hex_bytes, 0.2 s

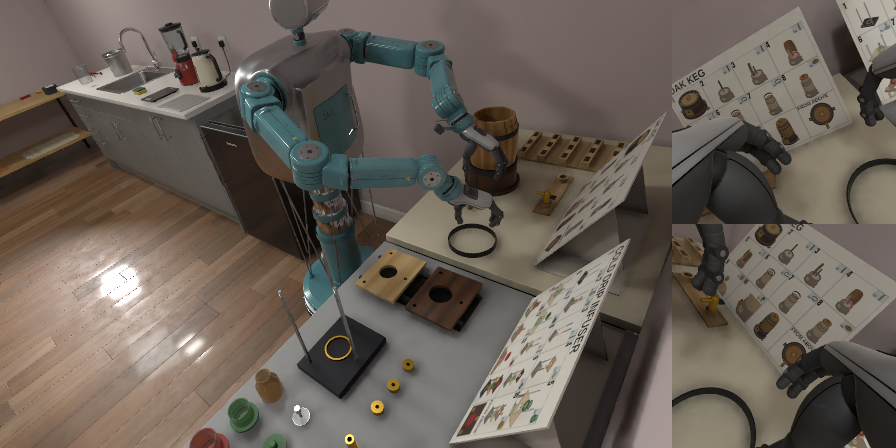R 232 691 830, 6 98 20, 96 1 -29, 64, tips 15 7 124, 24 86 126, 6 86 125. L 288 643 973, -9 98 -18, -89 0 45, 64, tips 15 -7 124, 24 -87 125, 6 -86 125. Base. Camera 1575, -13 60 79, 98 21 0

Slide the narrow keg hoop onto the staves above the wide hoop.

7197EB9638008008005508008008008008008008008008007F07FEA7C7FE80B7F0554800800800800800800800800800800800800
